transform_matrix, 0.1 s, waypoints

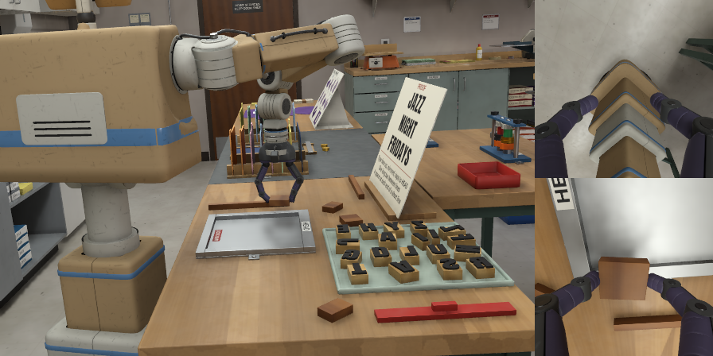R 273 -336 60, 1 0 -100, -11 99 0, 45, tips 0 -32 146, 0 30 146. L 299 299 118, 0 1 -100, 71 -70 0, 56, tips 0 37 146, 0 -36 147. Base. Camera -1083 -658 467, 94 24 -25, 24 -97 -6
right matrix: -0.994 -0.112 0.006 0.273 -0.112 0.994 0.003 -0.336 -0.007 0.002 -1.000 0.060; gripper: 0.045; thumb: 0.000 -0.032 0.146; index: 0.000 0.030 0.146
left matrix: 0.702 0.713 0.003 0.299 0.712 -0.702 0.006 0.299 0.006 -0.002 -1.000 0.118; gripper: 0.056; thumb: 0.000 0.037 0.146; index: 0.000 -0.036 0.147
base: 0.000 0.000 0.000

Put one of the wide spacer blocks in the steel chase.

right matrix: -0.975 -0.224 -0.004 0.255 -0.224 0.975 0.006 -0.341 0.002 0.007 -1.000 0.055; gripper: 0.031; thumb: 0.000 -0.020 0.143; index: 0.000 0.013 0.142
left matrix: 0.703 0.711 0.002 0.299 0.711 -0.703 0.003 0.300 0.004 0.000 -1.000 0.117; thumb: 0.000 0.036 0.146
